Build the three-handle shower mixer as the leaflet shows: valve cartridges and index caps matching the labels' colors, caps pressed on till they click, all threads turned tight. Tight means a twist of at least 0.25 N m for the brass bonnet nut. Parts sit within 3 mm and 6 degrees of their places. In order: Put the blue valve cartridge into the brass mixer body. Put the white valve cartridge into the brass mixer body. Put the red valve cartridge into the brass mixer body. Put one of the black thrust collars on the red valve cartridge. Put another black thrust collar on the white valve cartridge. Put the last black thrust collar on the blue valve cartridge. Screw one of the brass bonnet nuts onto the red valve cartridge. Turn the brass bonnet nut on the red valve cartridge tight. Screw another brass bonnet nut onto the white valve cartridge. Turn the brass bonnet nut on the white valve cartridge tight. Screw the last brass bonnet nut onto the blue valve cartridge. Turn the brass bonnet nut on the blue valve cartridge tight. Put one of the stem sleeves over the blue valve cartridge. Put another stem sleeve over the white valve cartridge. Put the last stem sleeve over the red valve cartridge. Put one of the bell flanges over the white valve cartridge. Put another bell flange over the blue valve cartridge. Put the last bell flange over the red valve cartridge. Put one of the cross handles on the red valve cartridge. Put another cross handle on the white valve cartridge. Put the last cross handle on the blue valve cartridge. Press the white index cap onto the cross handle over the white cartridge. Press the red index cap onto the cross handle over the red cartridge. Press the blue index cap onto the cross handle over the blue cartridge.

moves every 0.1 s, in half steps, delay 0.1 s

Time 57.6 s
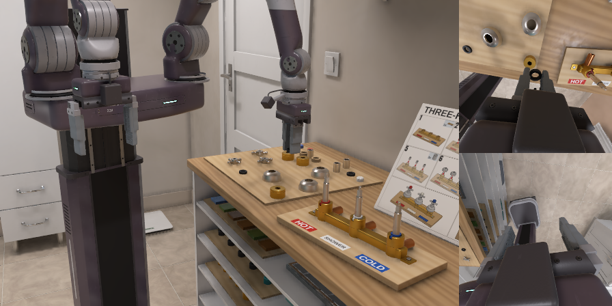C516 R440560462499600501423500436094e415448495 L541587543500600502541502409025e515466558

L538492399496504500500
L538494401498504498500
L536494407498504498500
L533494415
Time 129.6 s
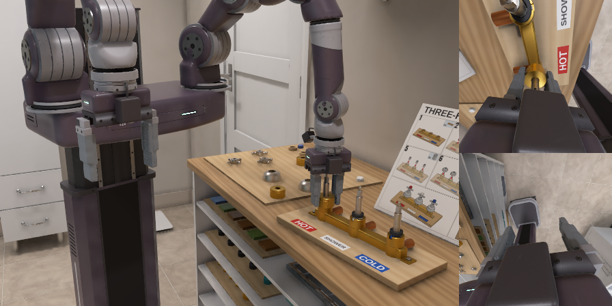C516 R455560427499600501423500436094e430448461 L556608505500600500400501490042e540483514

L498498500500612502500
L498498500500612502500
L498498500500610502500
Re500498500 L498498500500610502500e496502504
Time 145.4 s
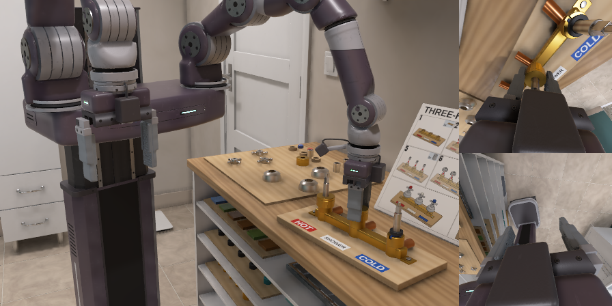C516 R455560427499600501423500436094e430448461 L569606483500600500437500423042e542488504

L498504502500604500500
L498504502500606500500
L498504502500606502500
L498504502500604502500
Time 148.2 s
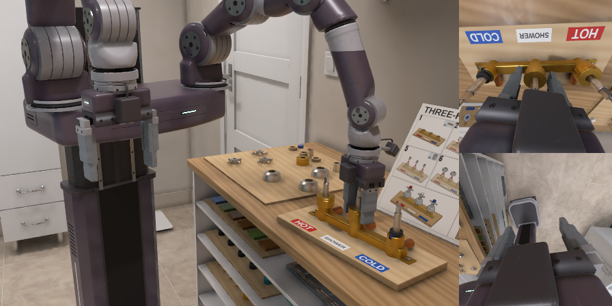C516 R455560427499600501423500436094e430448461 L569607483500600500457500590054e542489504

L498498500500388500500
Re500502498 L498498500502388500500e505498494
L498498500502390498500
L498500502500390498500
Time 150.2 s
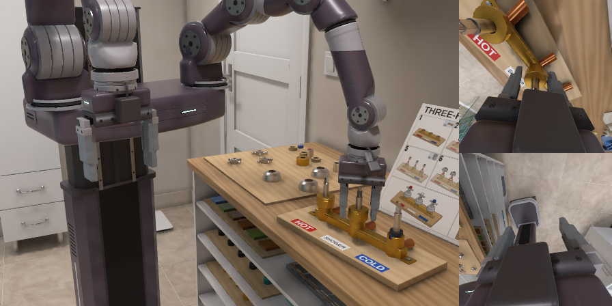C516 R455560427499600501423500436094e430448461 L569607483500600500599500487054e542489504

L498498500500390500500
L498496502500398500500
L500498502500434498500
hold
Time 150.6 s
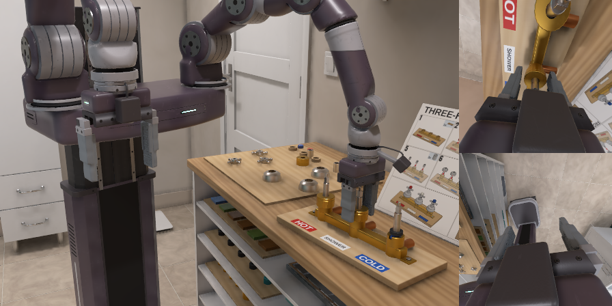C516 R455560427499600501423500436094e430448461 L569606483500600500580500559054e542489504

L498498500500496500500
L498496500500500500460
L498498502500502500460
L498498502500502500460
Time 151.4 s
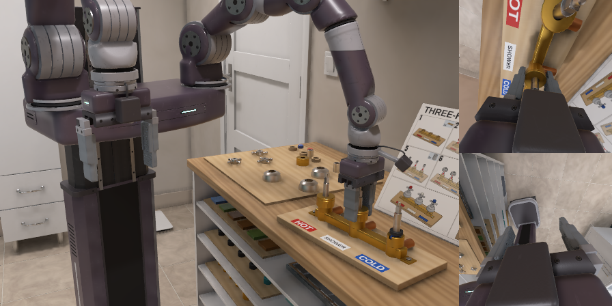C516 R455560427499600501423500436094e430448461 L569606483500600500582500558042e541488504

L498498502500606500500
L498498502500608502500
L498498502500608502500
L498498502500608502500
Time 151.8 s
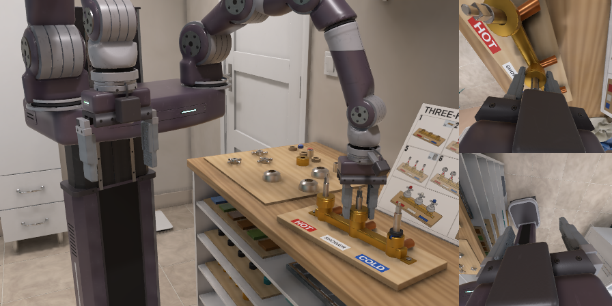C516 R455560427499600501423500436094e430448461 L569606483501600500600499494042e541488504

L498498502500610502500
L498498502500610502500
L498498502500610502500
L498498502502610502500
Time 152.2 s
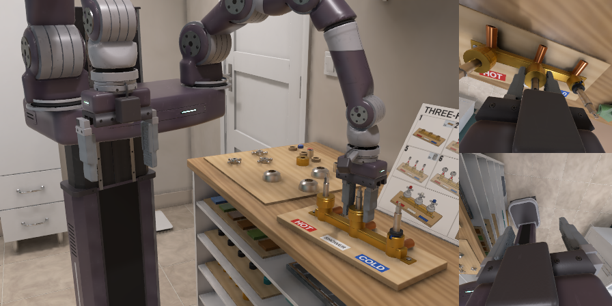C516 R455560427499600501423500436094e430448461 L569606483501600500557499418042e541488504

L498498502502610502500
L498498502502608502500
Re500502498 L498498502502608502500e507500495
L498498502502610502500
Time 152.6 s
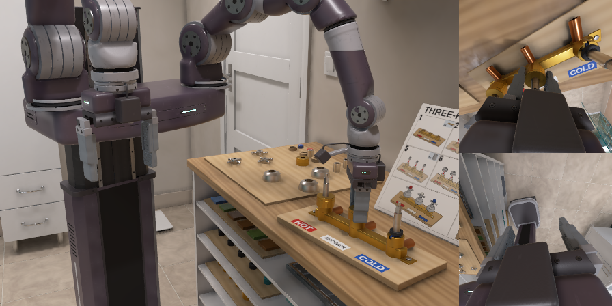C516 R455560427499600501423500436094e430448461 L569606483500600499479500402042e541489504

L498498502502610500500
L498498502500608500500
L498498502500610500500
L498498502500610500500
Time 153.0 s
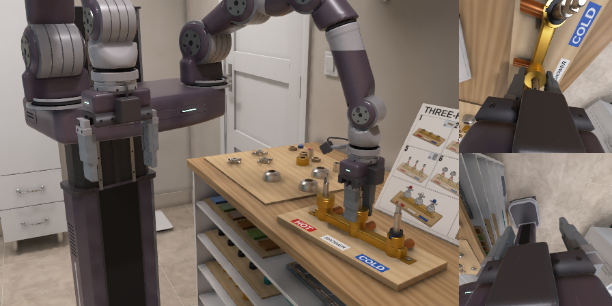C516 R455560427499600501423500436094e430448461 L569607483500600500414500448042e542488504

L498498502500608500500
L498498502500610500500
L498498502500608502500
L498498502500608502500
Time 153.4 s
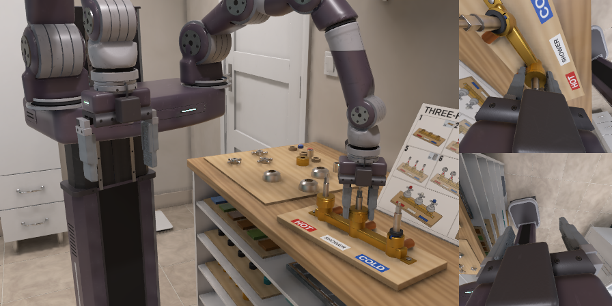C516 R455560427499600501423500436094e430448461 L569607483500600500404500527042e542488504

L498498502500610502500
L498498502500610502500
L498498502500610502500
L498498502500602502500
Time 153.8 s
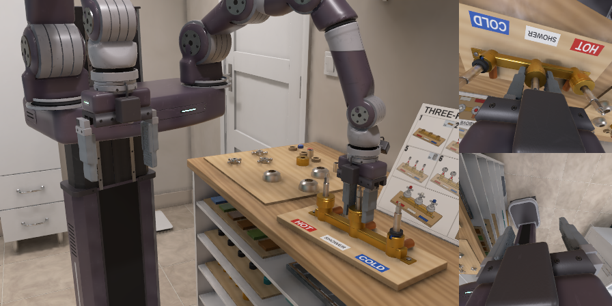C516 R455560427499600501423500436094e430448461 L569607483500600500453500588042e542488504

L498498502502566500500
hold
hold
L498498502500500500512
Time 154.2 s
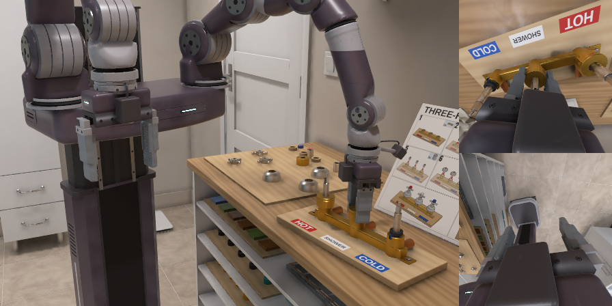C516 R455560427499600501423500436094e430448461 L569607483500600500491500600042e542488504

hold
hold
hold
L498498502502492500500
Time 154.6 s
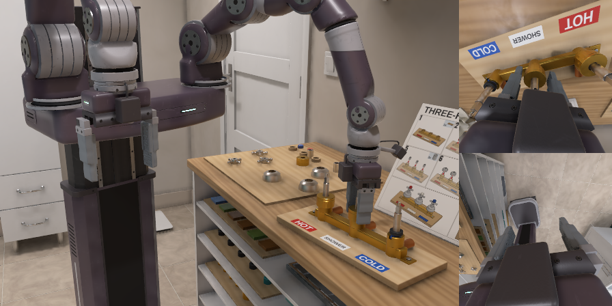C516 R455560427499600501423500436094e430448461 L569607483500600500491500600054e542488504

L498498502502454500500
L500498500500414500500
L500498500500396498500
L498498502500392498500
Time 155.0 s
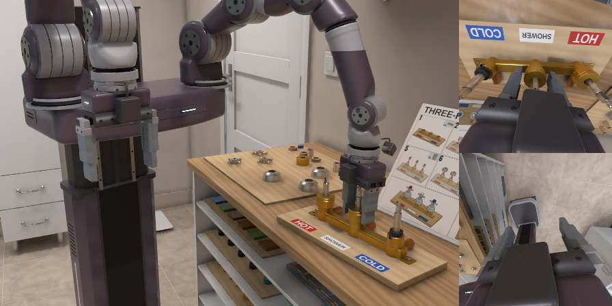C516 R455560427499600501423500436094e430448461 L569607483500600500450500587054e542489504

L498498502500390498500
L498498500500390500500
L498498500500390500500
L498498502500390500500
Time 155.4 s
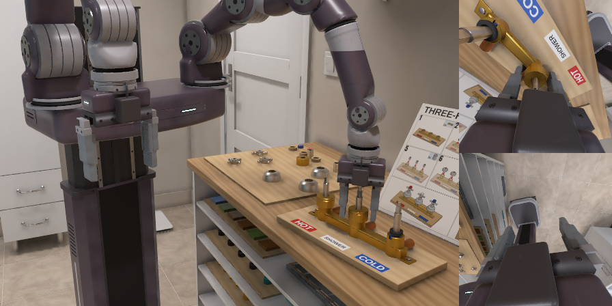C516 R455560427499600501423500436094e430448461 L569607483500600500403500524054e542489504

L500498502500390498500
L500498500500392498500
L498498500500392500500
L498498502500390500500
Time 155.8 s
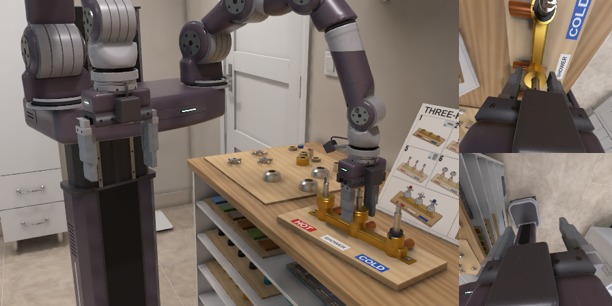C516 R455560427499600501423500436094e430448461 L569607483500600500416500445054e541489504

L498498502500390500500
L498498502500392500500
L498498502500392498500
L498498502500390498500
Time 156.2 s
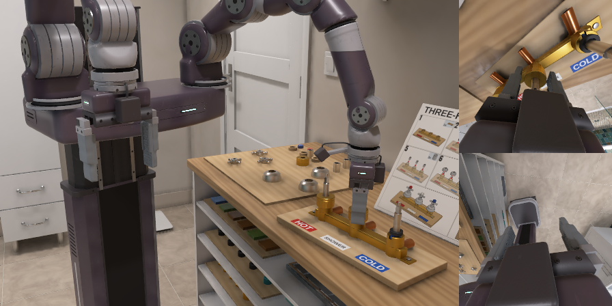C516 R455560427499600501423500436094e430448461 L569607483500600500482500402054e542489504

L498498500500390500500
L498498500500390500500
L498498502500390500500
L500498502500392498500
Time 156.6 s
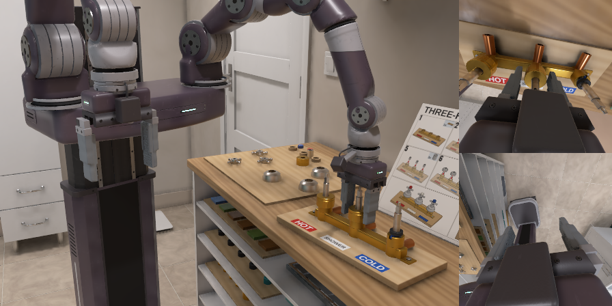C516 R455560427499600501423500436094e430448461 L569607483500600500560500420054e541489504

L500498500500392498500
L498498500500390498500
L498498502500392500500
L498498502500392500500
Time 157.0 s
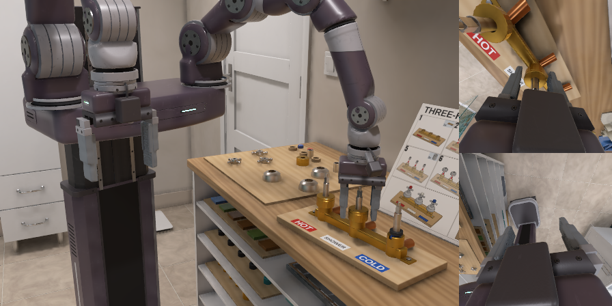C516 R455560427499600501423500436094e430448461 L569607483500600500599500489054e541489504

L498498502500390498500
L498498500500398498500
L498498500500436500500
hold
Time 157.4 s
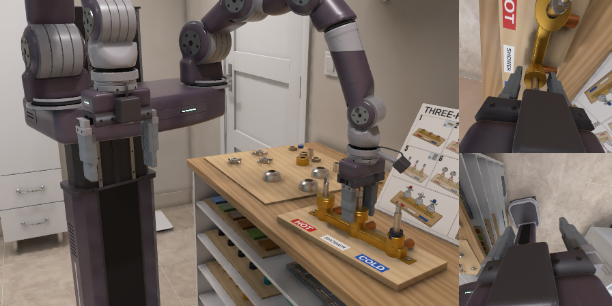C516 R455560427499600501423500436094e430448461 L569607483500600500580500559054e541489504

hold
L498498502500500500460
L498498502500500500460
L498498502500500500460
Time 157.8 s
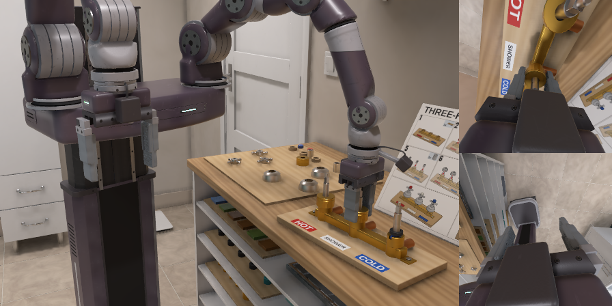C516 R455560427499600501423500436094e430448461 L569607483500600500578500563042e541489504

hold
L498498502500508500500
L498498502500546500500
L498498502500586500500
L498498502500604500500
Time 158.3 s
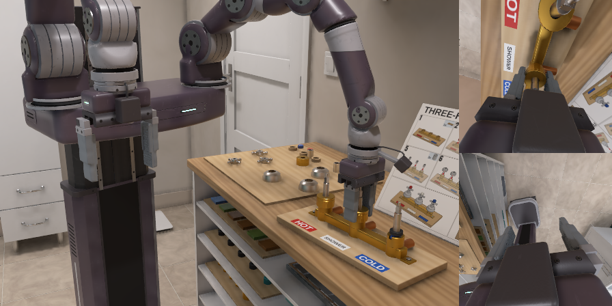C516 R455560427499600501423500436094e430448461 L569607483500600500586500551042e541489504

L498498502500608500500
L498498502500610500500
L498498502500610502500
L498498502500610502500
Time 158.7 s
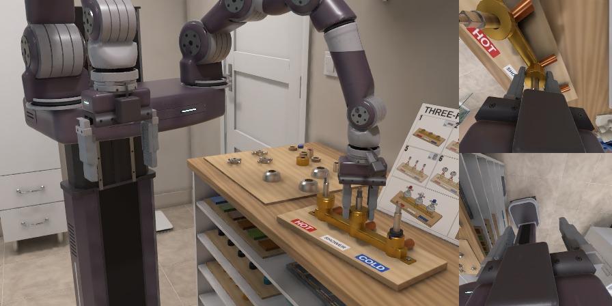C516 R455560427499600501423500436094e430448461 L569607483500600500597500475042e541489504

L498498502500610502500
L498498502500608502500
L498498502500610502500
L498498502500610502500
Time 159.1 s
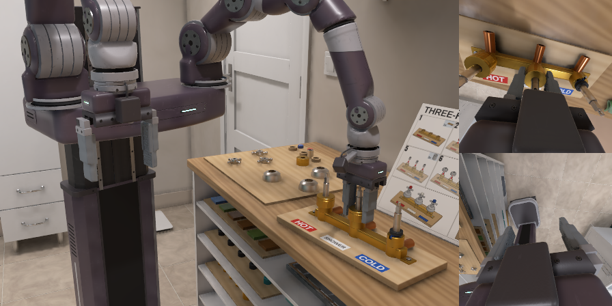C516 R455560427499600501423500436094e430448461 L569607483501600500548500412042e541489504

L498498502500610502500
L498498502502610502500
L498498502500610500500
L498500502500608500500
